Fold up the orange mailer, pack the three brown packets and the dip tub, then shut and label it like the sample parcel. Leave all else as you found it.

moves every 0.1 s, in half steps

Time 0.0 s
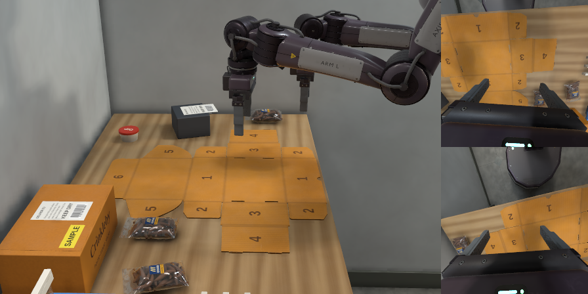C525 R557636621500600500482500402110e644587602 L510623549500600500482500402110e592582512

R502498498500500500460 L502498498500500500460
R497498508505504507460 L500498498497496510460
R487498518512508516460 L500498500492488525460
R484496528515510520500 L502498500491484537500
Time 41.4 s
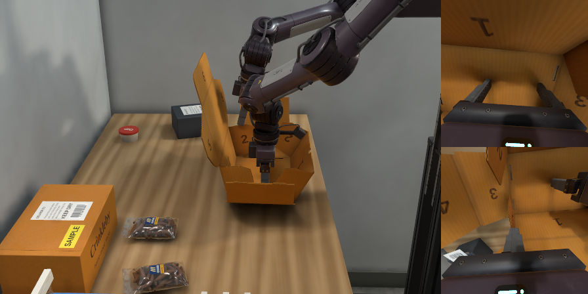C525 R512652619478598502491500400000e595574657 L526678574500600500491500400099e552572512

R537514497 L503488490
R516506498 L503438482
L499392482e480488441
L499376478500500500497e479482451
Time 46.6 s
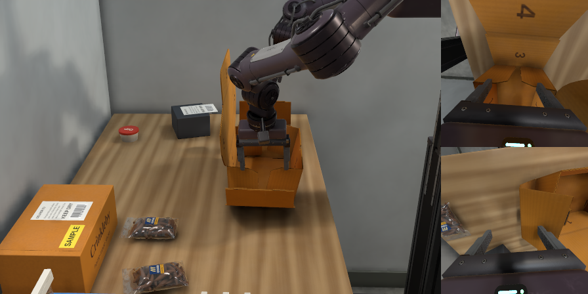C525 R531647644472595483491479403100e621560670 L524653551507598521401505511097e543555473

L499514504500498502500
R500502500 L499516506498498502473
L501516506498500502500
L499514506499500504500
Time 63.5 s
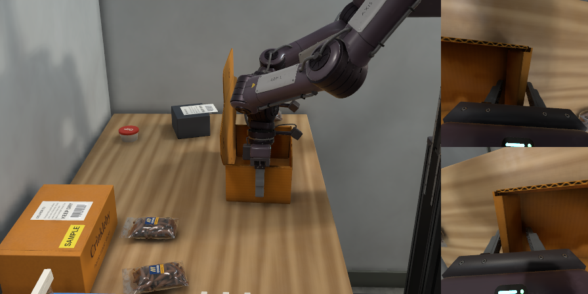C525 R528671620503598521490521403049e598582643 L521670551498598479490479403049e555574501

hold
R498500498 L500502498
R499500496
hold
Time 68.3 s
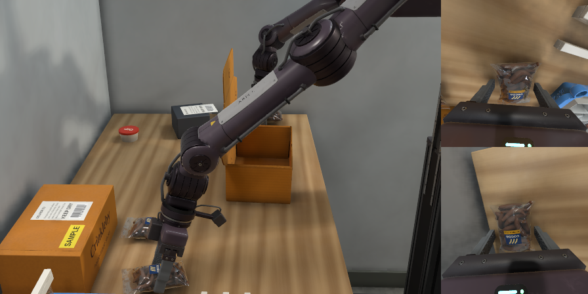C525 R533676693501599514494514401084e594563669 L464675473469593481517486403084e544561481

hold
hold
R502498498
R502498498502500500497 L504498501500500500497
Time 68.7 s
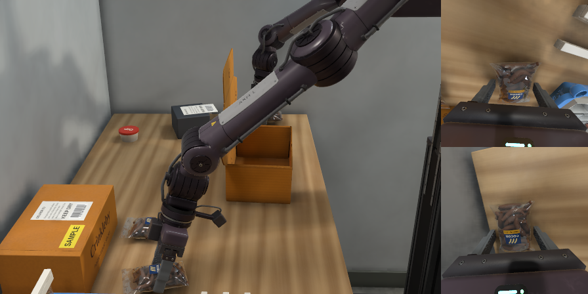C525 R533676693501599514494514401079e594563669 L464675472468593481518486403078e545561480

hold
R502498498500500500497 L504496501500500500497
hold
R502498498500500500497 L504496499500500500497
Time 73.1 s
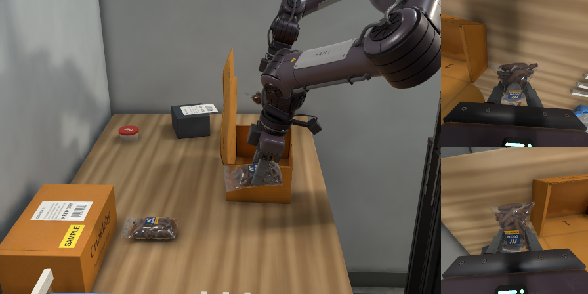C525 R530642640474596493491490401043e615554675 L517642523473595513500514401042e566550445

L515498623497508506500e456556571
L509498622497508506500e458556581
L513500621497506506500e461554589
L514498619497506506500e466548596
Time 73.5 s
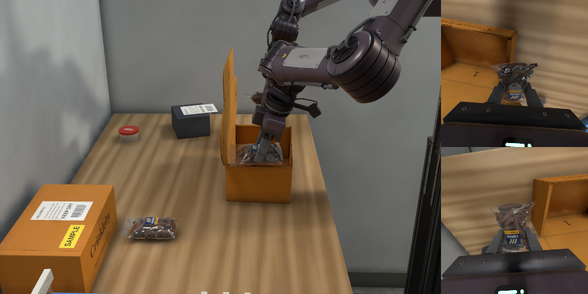C525 R529642641474596493491490401043e615554675 L520642551469594513494511401042e558562462

L510496615499506506500e470540595
L512498605499506506500e477530590
L509498566e486516559
L503498523e495504522
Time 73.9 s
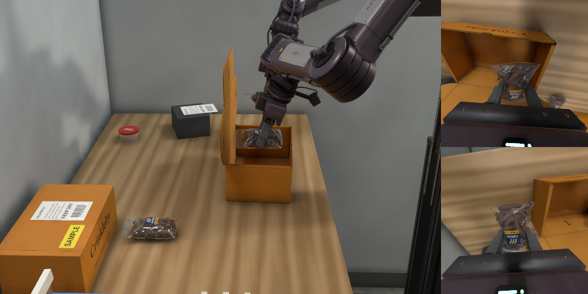C525 R530642641474596493491490401043e616554675 L521642570467593513490510401042e553569481

hold
hold
hold
L502498498500502500500
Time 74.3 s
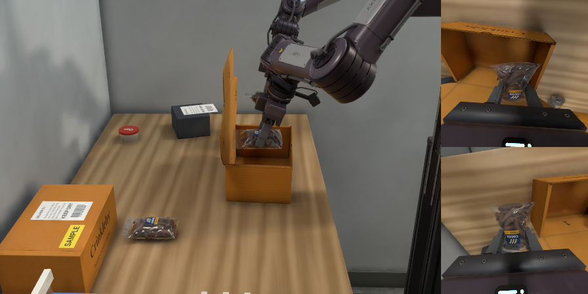C525 R529642640474596493491490401043e615554675 L521642569467593513490510401042e553569481

hold
R504498501
L502498498
hold
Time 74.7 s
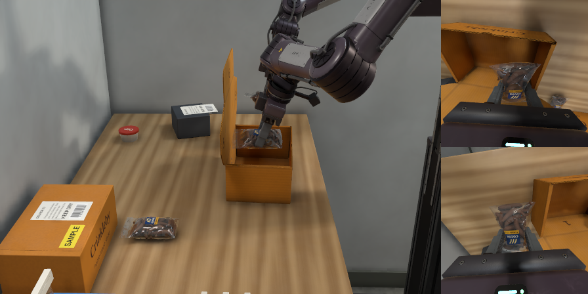C525 R530642641474596493491490401043e616554675 L521642569467593513489510401042e553569481

hold
L500554498476498497500
L498606498454498496500
L504620503454500496500e508526618
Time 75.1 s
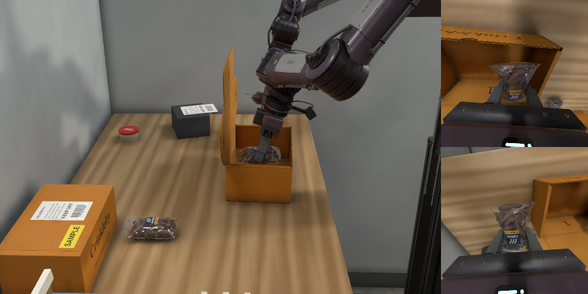C525 R530642641474596493491490401043e616554675 L521657569469595492490489401042e553572493

L504612501466500497500e510512602
L507588495482500497500e504502571
L503560492
L501530494
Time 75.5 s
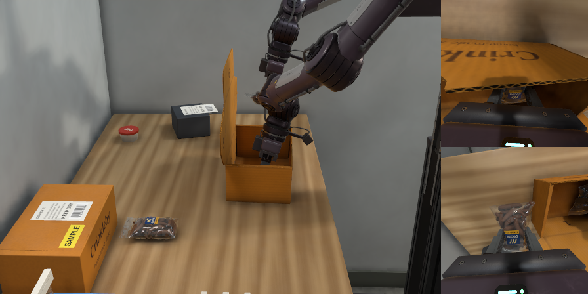C525 R530642641474596493491490401043e616554675 L521675569470594481490477403042e555574509

L500508498502500500526
hold
hold
hold
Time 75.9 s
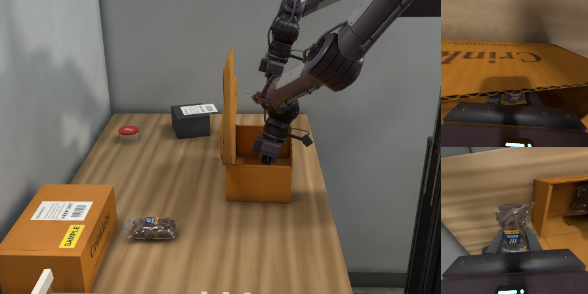C525 R530642641474596493491490401043e616554675 L521675569471594481490478403043e555574510

hold
hold
hold
hold
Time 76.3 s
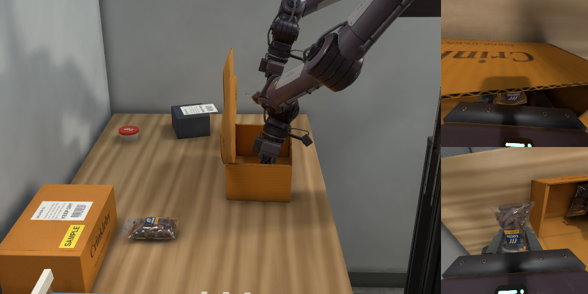C525 R530642641474596493491490401043e616554675 L521675569470594482490478403068e555574510

hold
hold
L504498499
L510478501
L515452506
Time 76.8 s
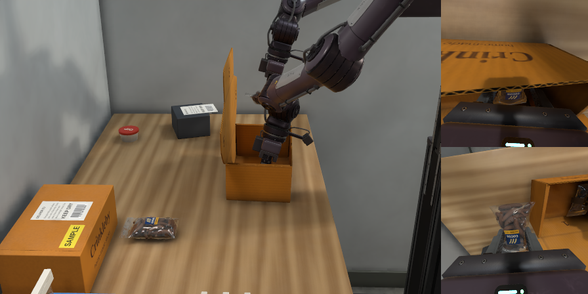C525 R530642641474596493491490401043e616554675 L522673569471594482490478403068e555574509

L511428508514500502500
R503498490500500502500 L505412505528500504500
R496498445493504507500 L494404497540500506500e488482397
R489496393488510514500 L489404490548500507500e484466385
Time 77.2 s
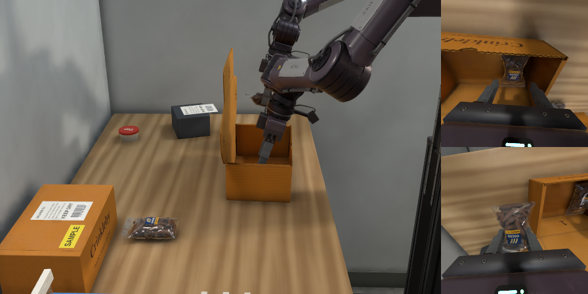C525 R529642636471595490490487401043e616556674 L523655571468595499490496401068e554573492

R486496373490508513500 L490420454534500501500e500464389
R486498371497504508500 L496440415513502496500e515470405
R487498375508498503500 L496452396503502492500e522470414
R489500377514494498500 L497454395499500492500e523466420
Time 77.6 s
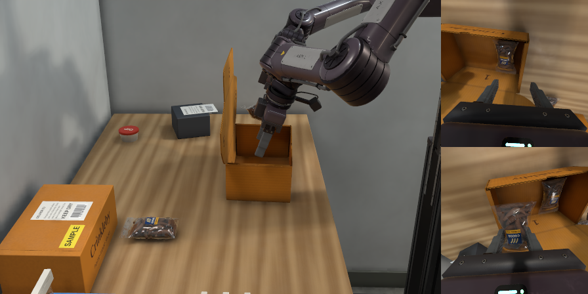C525 R525642608465593490488485402043e614569662 L521640555470594514490511401068e557566469

R488498381510496499500 L497452393499500492500e521458424
R491504392504498501500 L499454393499500492500e521452424
R495550435508500485500 L499454391497500492500e524446429
R499600478513498467500 L499452393497502492500e526440433
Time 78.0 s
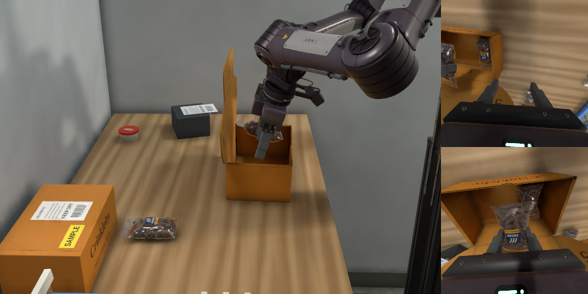C525 R522647587470595497489493401043e603579648 L520630532476596513490511401068e562555452

R505620497511498465500 L497452395497502492500
R504614501508498475500 L498456399499500492500
R504588503506500489500 L501470436499500494500
R504558503 L503488480
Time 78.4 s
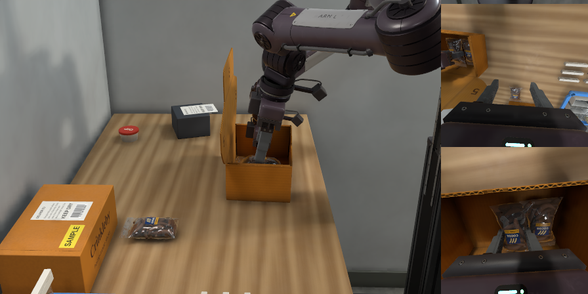C525 R522671586490599503490502401043e593584635 L519621511481597513490511401068e569543439

R503528505500500500500
R503508505498500500525
hold
hold
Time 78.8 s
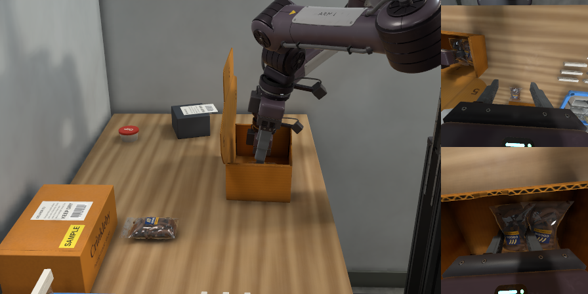C525 R523675586490599503490502401043e592584635 L519621512482598512490510401068e568543440

hold
R502500500
hold
hold
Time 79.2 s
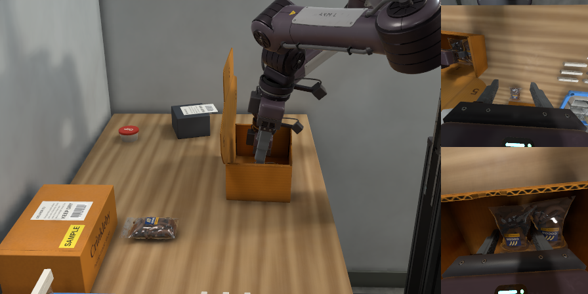C525 R523675586490599503490502401068e592584635 L519621511482598512490510401068e568543440

hold
hold
hold
hold
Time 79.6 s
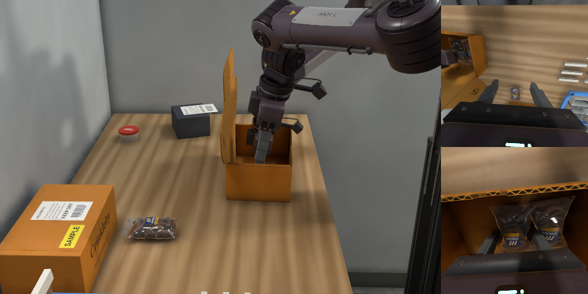C525 R523675586490599503490502401068e592584635 L519621511482598512490510401068e568543440

hold
R502498500
R504478501
R506452501500500502500
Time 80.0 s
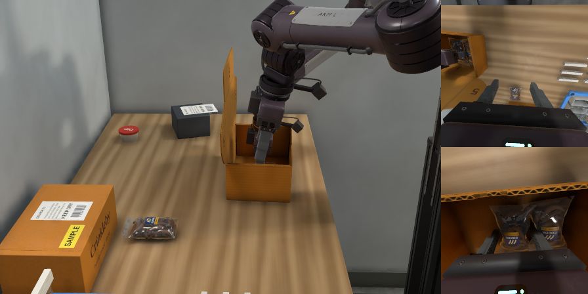C525 R523673586490599503490502401068e593584635 L518621511482598512490510401068e568543440

R506428501497500510500e525494524
R504414503493500519500
R499408504490502529500
R497406510487502537500
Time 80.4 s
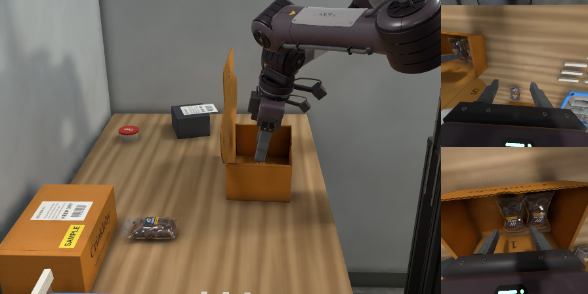C525 R523655586476597498489496401068e600581645 L519621511482598512490510401068e568543440

R506424545489502521500
R513448591496502497500e556486520
R516462613502502486500e554502489
R520464618504502486500
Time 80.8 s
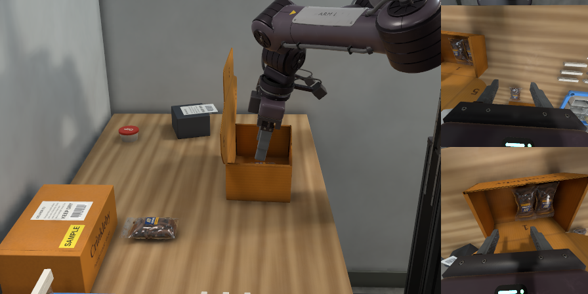C525 R525641602471596495488491401068e611576653 L519621512482598512490510401068e568543440

R521462620502500488500
R519462620501500492500e505484525
R520462618499500494500e494442584
R517462620e496402617
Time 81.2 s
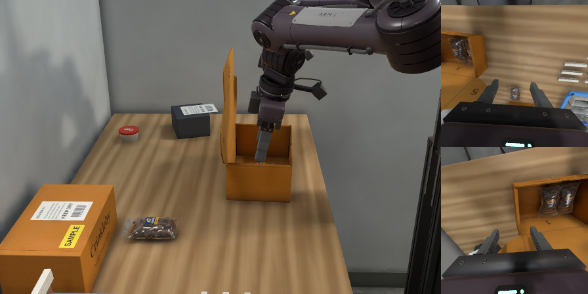C525 R530633628477597495488492401068e615570660 L519621511482598512490510401068e568543440

R515460619496498499500e506380612
R516460613496496501500e524398576
R517458611498498500500e526422544
R517460605499500496500e515430534
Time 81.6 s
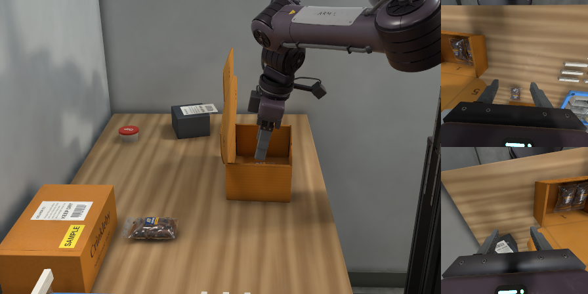C525 R533624654478597492490490401068e620548678 L519621512482598512490510401068e568543440

R511474566e503454523
R503492523
R502498502
hold
